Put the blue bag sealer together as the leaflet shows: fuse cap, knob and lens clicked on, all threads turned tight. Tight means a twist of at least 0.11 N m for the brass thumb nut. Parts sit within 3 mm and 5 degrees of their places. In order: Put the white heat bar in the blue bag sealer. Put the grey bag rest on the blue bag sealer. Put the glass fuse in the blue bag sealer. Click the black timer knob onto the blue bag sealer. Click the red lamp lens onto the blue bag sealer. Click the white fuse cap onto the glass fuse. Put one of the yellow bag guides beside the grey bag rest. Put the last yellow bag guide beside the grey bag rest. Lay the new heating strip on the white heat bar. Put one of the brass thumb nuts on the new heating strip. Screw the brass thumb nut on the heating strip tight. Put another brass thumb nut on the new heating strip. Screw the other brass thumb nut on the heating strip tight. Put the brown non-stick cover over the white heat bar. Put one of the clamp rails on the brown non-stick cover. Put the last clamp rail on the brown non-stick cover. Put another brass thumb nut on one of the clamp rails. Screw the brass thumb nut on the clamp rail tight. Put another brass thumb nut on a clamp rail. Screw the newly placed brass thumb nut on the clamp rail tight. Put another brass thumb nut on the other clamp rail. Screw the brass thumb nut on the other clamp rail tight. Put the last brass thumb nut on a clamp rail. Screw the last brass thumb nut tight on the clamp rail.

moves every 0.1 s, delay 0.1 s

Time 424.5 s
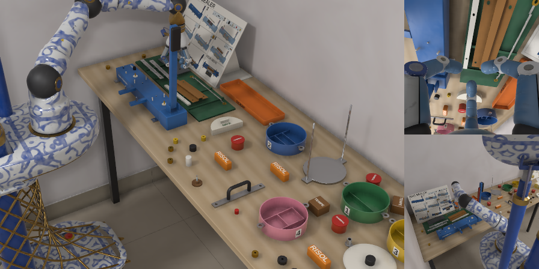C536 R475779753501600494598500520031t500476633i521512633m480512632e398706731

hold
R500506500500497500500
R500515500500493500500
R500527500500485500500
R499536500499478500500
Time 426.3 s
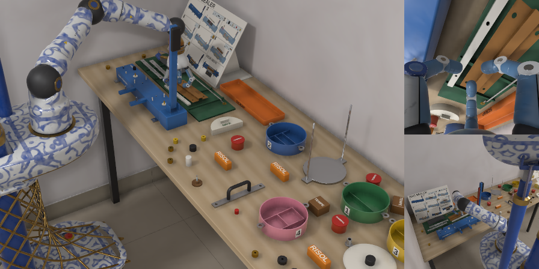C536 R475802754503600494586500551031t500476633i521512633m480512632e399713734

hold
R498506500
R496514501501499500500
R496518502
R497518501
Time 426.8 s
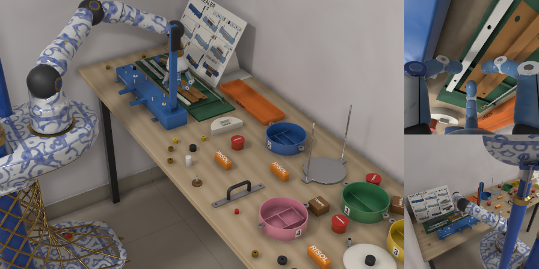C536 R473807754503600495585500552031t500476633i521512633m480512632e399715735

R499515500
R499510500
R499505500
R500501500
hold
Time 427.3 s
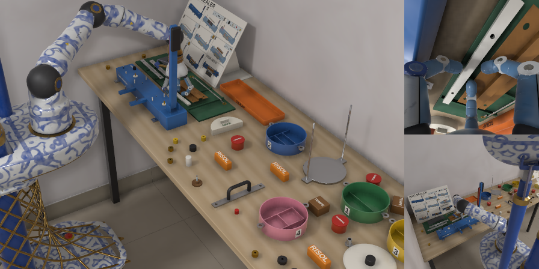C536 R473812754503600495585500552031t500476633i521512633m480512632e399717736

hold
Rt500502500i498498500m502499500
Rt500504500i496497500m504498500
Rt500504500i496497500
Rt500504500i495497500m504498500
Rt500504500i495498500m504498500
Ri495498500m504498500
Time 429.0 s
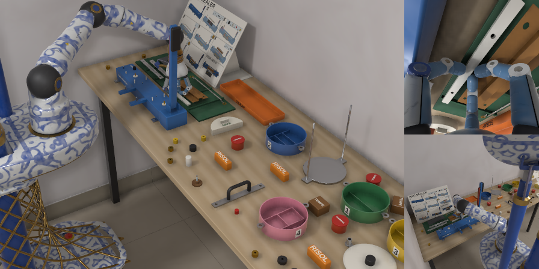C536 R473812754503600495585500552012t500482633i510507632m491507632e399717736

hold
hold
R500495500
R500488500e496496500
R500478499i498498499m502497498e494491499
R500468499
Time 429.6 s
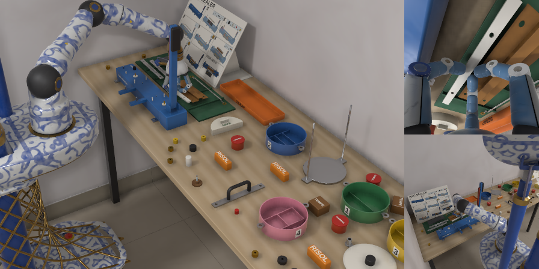C536 R473806754504600495585500552012t500482633i510507632m491507632e398715736

R499459500501500500500
R497455500501500501500
R491455498501500501500e489477492
R482459497501500501500
R468472496501500502500
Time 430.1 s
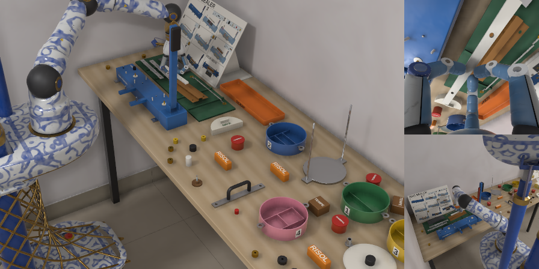C536 R469783753503600497585499552011t500482633i509507632m491507632e392701731

R459488495502501502500
R459507495
R464522496501500502500e474495501
R477531497
R489533499
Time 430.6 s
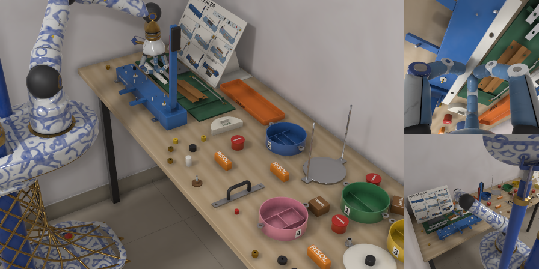C536 R450788751501600500585499552011t500482633i509507632m492507632e378694730

R497526499
R500516499
R500507500
hold
hold
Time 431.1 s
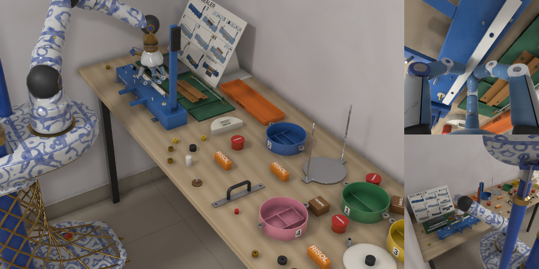C536 R449796751500600500586500552011t500482633i509507632m492507632e379697732

R499500500
R498501500500500501500
R496502499499500503500
R496502499499500504500
R496502499499500504500
R496503499499500505500
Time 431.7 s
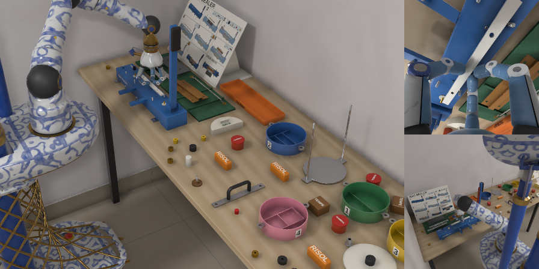C536 R447798751495600498585505552011t500482633i509507632m492507632e380698732

R497504500499500506500
R498504500499500505500
R499505499
R500505500
R500505500
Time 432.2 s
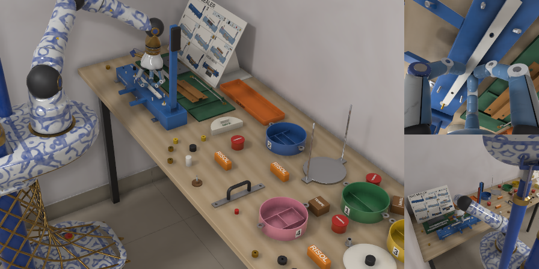C536 R446800750489599497585511552011t500482633i509507632m492507632e384700733

R500505500
R500505500e499506504
R500504500e499505503
hold
hold
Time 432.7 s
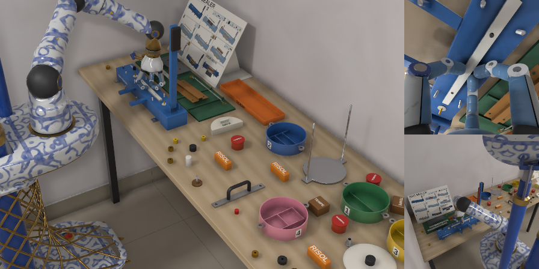C536 R446803750489599497585511552011t500482633i509507632m492507632e384702734

R500499500500499500500
Rt500499502i504501503m496500503
Rt500482510i520510511m480510511
R500497499t500468512i533518513m466518513
R500491499t500465509i535520510m464520510
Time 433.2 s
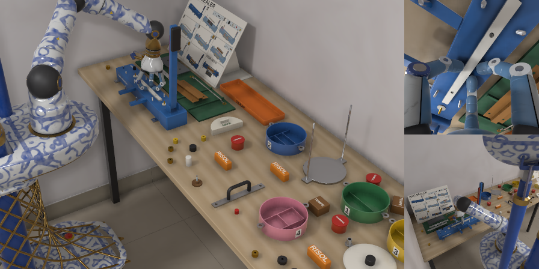C536 R446802750489599497584511552041t500465643i523514640m479512640e383701733

R500484500i533519506m463521507
R501470501500495500500t500490501m469518502
R501457504500489499500i506503501m489506500
R506458516500480498500t500498500i499499500m502499500e497489493
R512467529501473498500i497498500m507496500e505500500
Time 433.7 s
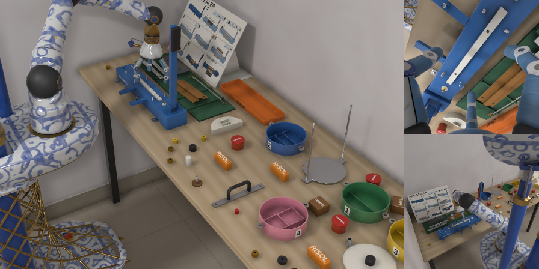C536 R447784754491600496574509567106t500443647i553531647m444533646e381694729

R515481537501472498500
R515492537501475498500m503498500
R512498529501484498500
R508501518501493499500
R503501508
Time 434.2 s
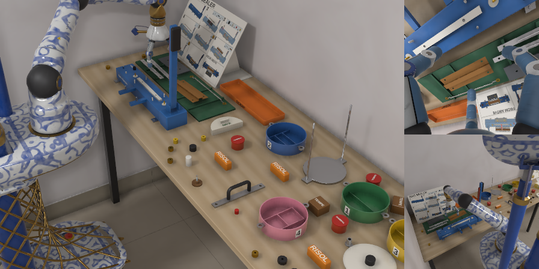C536 R454779770496600495545507589102t500442647i552530647m449529647e388700731

R501500502
hold
hold
B501501500
B506508500
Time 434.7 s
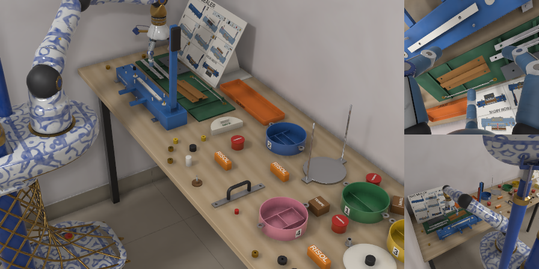C536 R454779771496600495545506589102t500442647i552530647m449529647e389700732

B514520500
B522531500
B525536500
B524534500
B519526500
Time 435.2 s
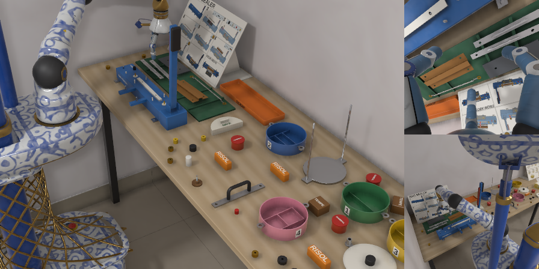C536 R455779790496600495545506589102t500442647i552530647m449529647e390700751

B511514500
hold
hold
hold
hold
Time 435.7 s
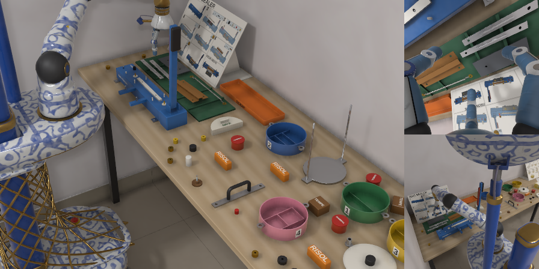C536 R456779795496600495545506589102t500442647i552530647m449529647e391700755

hold
R502500507500498500500
R505500518500495500500
R509504530501486499500
R511509539503477498500
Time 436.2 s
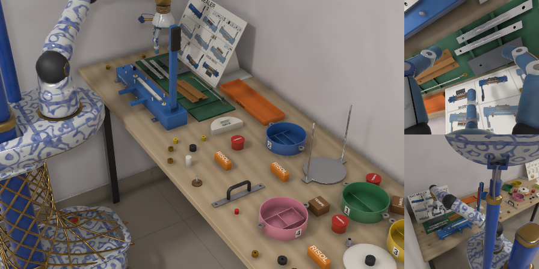C536 R458780802497600495535506593102t500442647i552530647m449529647e395705757

R511521538503474499500
R509533530503474499500
R506539519504479499500
R502537508503486499500
R501528502502493500500
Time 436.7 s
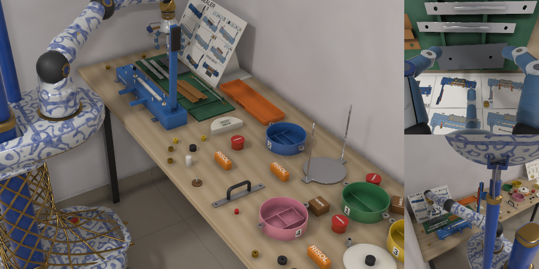C536 R462796816500600499495501600102t500442647i552530647m449529647e405721760

R500518501
R500508500
hold
R500500500
hold
hold
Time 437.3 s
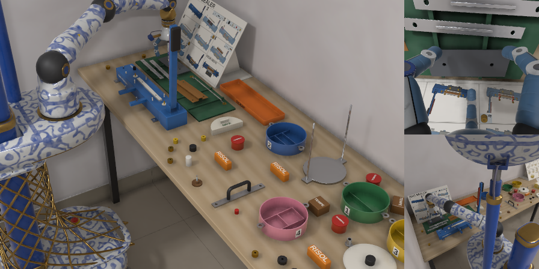C536 R462801816500600500493500600102t500442647i552530647m449529647e405723760

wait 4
R499506500e497505503
R499512500
R499515501
R500516500
R500513500
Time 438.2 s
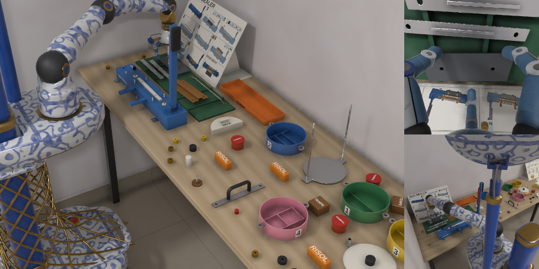C536 R461807816500600500493500600102t500442647i552530647m449529647e405726761

R500509500
hold
hold
hold
Rt500503500i496498500m504498500
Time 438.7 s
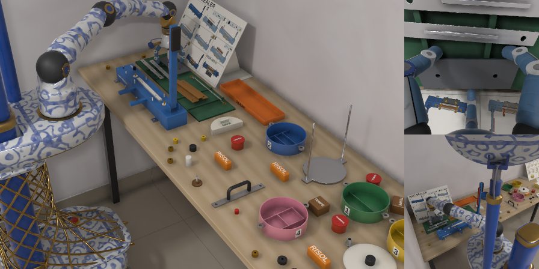C536 R461810816500600500493500600101t500442647i552530647m449529647e405727761

hold
Rt500503500i496498500m504498500
Rt500502500i496497500m504498500
Rt500502500i496498500
Rt500502500i497498500
Rt500503500i499500500m500499500
Rt500499500
Rt500502500i495497500m505497500
Rt500505500i492495500m509495500
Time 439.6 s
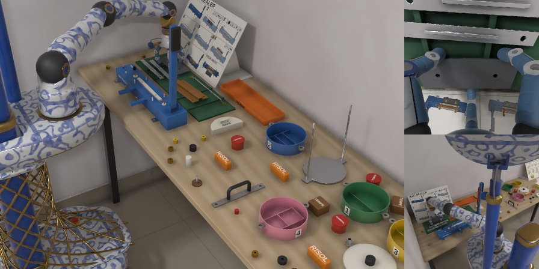C536 R461810816500600500493500600091t500446647i546526647m453527647e405727761

hold
Rt500505499i492497499m509495499
hold
Rt500503500i495499500m507496500
Rt500501500i497501500m506497500
R500497500t500500501i499502500m504498500
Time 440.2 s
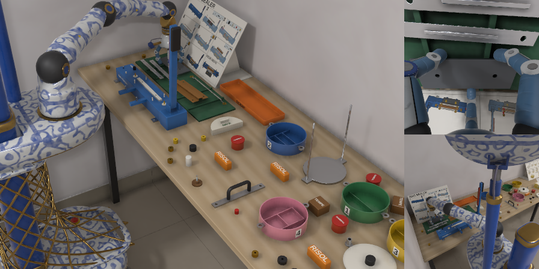C536 R461810816500600500493500600085t500449646i542522647m454526647e405727761

R500491500t500499500i499502500
R499480500i500502500m503499500
R499468500t500501500i497501500m505498500
R499458498t500503500i495499500m507496500
R498451496500501500500t500504500i494498500m508495500
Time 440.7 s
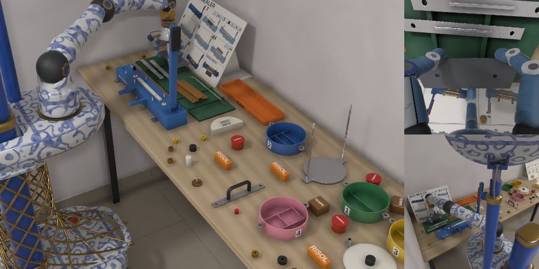C536 R461797816500600500493500600086t500448647i543523647m454526647e404720760

R494453487t500505499i493498499m509495499e485468494
R487463473t500503500i495499500m508496500
R480475462499501500500t500502500i497501500m506497500
R477487455t500501500i498502500m505497500
R476496453499501500500t500501500i498502500
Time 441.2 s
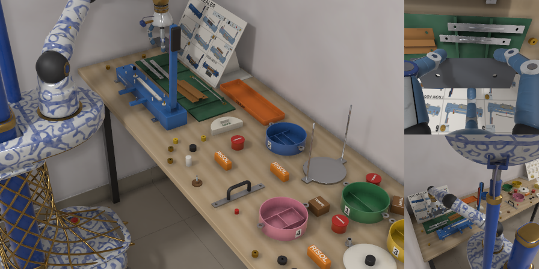C536 R453779800500600501495499600085t500449647i542522647m454526647e389697754

R476499452t500499500i499502500m504498500e472467481
R476500451e475471480
R476500452499501501500e479473477
R476500452t500502500i497500500m506497500
R476501452498501500500t500503500i495499500m508496500
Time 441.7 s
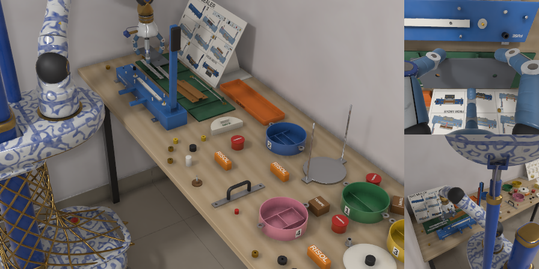C536 R440779774500600502496498600086t500448647i543523647m454526647e376679740

R476501452498501500500t500504500m508496499
R476500453t500503500
R476503453498501501500t500501500i497501500m506497500e489481468
R477507453i498501500m505497500e492484470
R480516460t500500499i498502500m504497500e497489478
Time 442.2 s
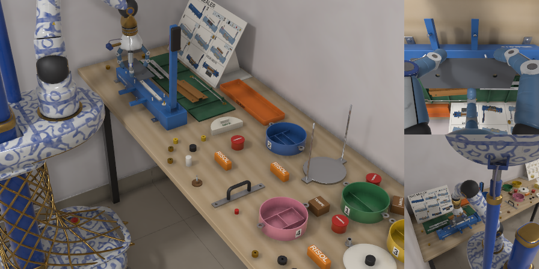C536 R427780748500600501498499600085t500449647i543523647m454527647e370666721

R485527470499501500500e503499497
R492528483i499502500m504498500e506505511
R497521493t500500501
R499513498
hold
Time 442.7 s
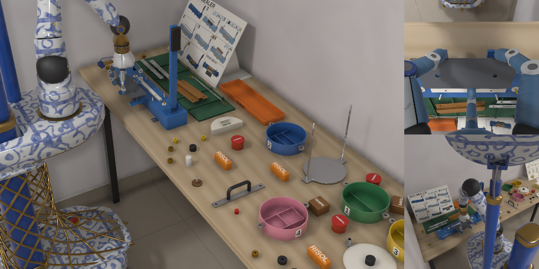C536 R423793739500600500498500600087t500448647i543523647m454526647e373668723

Rt500503500i496499500m507496500
Rt500505499i493498499m509495499
Rm510495499
R501502500t500502499i495499499m508496499
R502505500500499499500t500501500i497501500m506496500
R502506501t500500501i498502500m505497500
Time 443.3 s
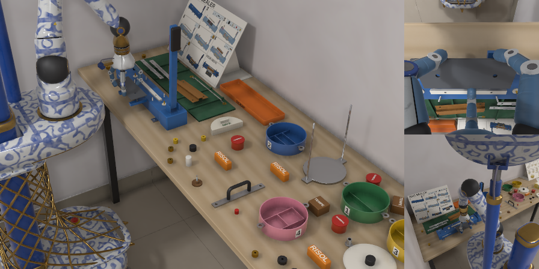C536 R423794739500600500498500600084t500449646i542522646m454526647e374668724

R501504501i499502500
R500502500i499502500m504498500
Rt500500499
Ri498501500
Rt500501500i497500500m505497500
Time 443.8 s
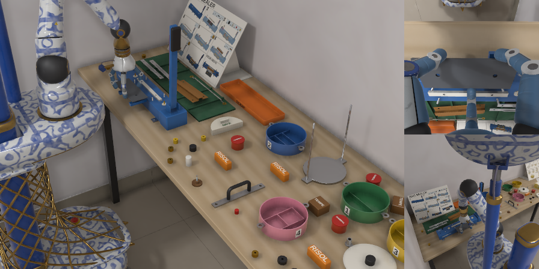C536 R424795739501600500498500600086t500448647i543523647m454526647e374669725

hold
Rt500501500
R500501499501499500500i498501500
R500502499
R500502499
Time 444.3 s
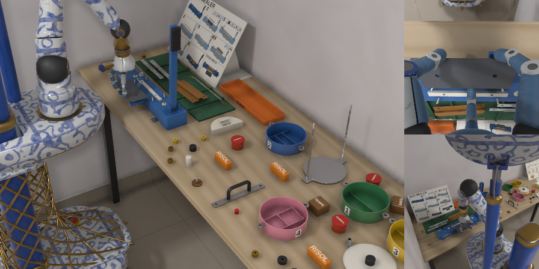C536 R424796739501600501497499600086t500448647i543523647m454526647e375669725

R500502500501500500500i499501500
R500504500m504498500
R500505500500500500500
R500505500
R500505500
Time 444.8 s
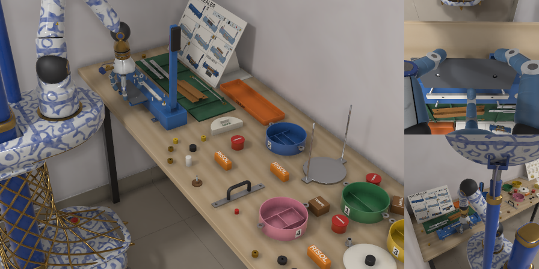C536 R424798739501600501497499600086t500449646i543523647m454526647e377669727

R500505500m505498500
hold
hold
Ri498501500
hold
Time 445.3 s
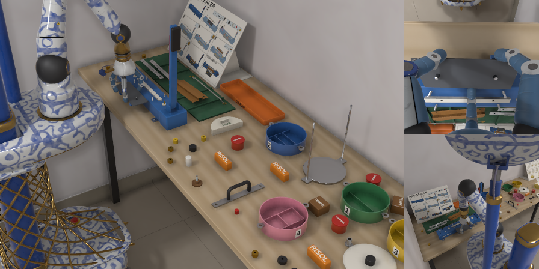C536 R424800739501600501497499600086t500449646i543523647m454527647e378670727

hold
Rt500499500i500502500m503498500
R500500500500499500500t500496500i504504500m499500500
R500499500t500495500i506505500m497502500
R500498500t500495500i506505500m497502500
R500491500
R500483500500502500500t500499500
R500472499500510500500e483490483
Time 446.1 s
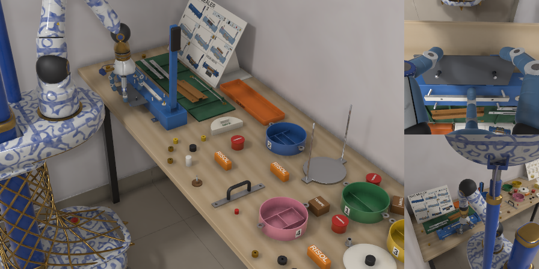C536 R424797739501600501496499600098t500443646i549528647m451528647e375668724

R502464497500520501500e479489479
R504469492499527501500
R507480487499531501500
R508489487499525501500
R507496489499514501500
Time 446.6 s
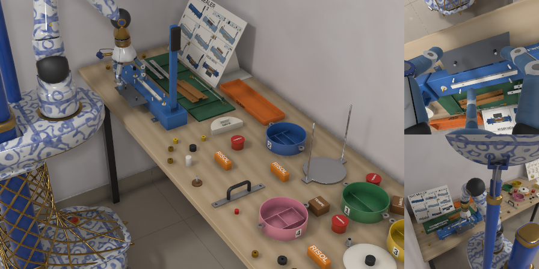C536 R426782735500600501539499592098t500443646i550529647m451529647e368664717

R504500493499507500500
hold
R500500500500500500500
hold
hold
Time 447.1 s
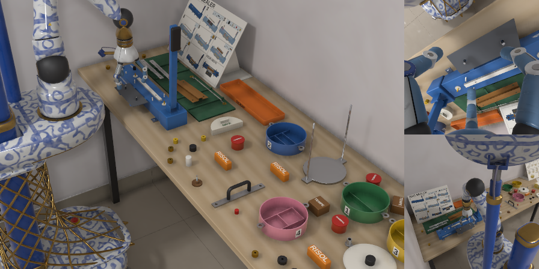C536 R427782733500600500547500588098t500443646i550529647m451529647e369665717

hold
Rt500497501i503501500m497502500
Rt500489502i509505501m490505501
Rt500484502i516509501m484509501
Rt500482500i518510500m482510500
Rt500486499i512507499m488507499
Rt500492498
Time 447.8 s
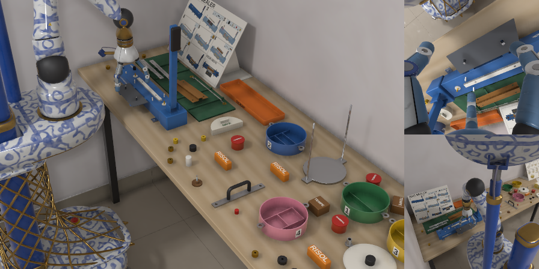C536 R427782733500600500547500588139t500424648i568539648m432539648e369665717

hold
hold
R501495494t500504500i499500500m502499500
R504492486t500510500i494497500m506497500
R509494471t500512500i490495500m510495500e506495487
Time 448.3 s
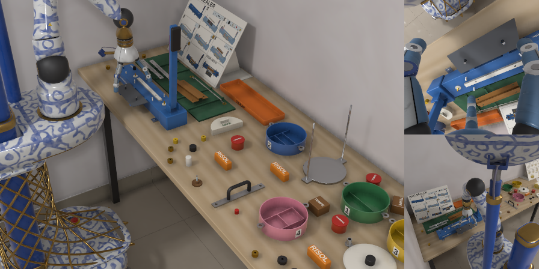C536 R428780731500600500547500588142t500421647i570540647m431540647e369664714

R514497458t500510499i491495499m509495499e511495485
R516499452t500507500i492495499m508495499
R516500450t500505500i491495499m509495499
R517500450t500504500i490494500m510494500
R518500450t500505500i489494500m511494500e520500492
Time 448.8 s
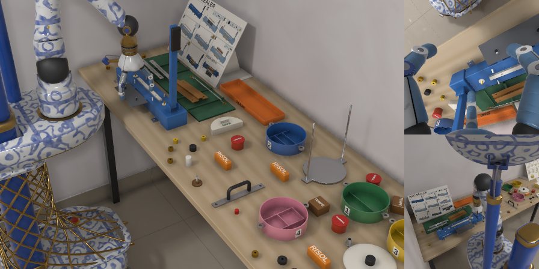C536 R436779707500600501547499588111t500435647i555532646m445532646e378661703

R521500451t500507500i489494500m511494500e523503501
R523500452t500508500i490494500m510494500e527506506
R526500452t500508500i490494500m510494500e533509508
R528500453t500508500i490494500m510494500e538511507
R529500455t500508500i490494500m510494500e540513504
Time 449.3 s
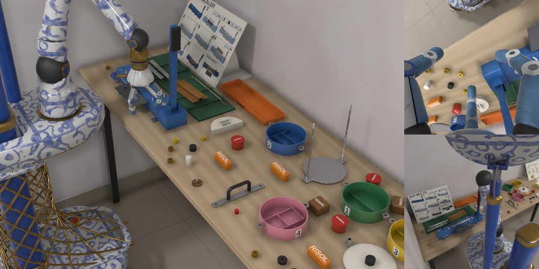C536 R449779680499600501547500588080t500446647i539523647m461523647e394664705

R530500456499501499500t500508500i490494500m510494500e541515499
R531500456t500511500i490494500m510494500e540516494
R532499456t500512500i490494500m510494500e539518489
R531499457t500512500i490494500m510494500e537519486
R531500457t500512500i490494500m511494500
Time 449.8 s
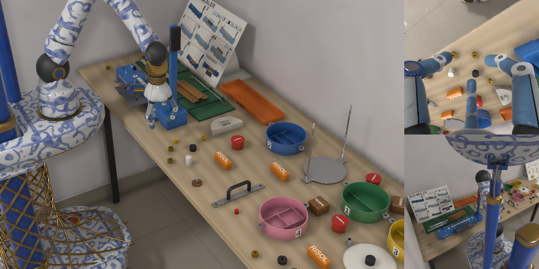C536 R466779656499600501548500588047t500462647i524514647m476514647e417674701

R531500457t500512500i491495500m509495500
R531500456t500512500i495497500m505497500
R531501456499501499500t500513500i496498500m503498500
R531504457t500503499i495497498m505497498e528528473
R529514461t500505497i491495496m509495496e527531473
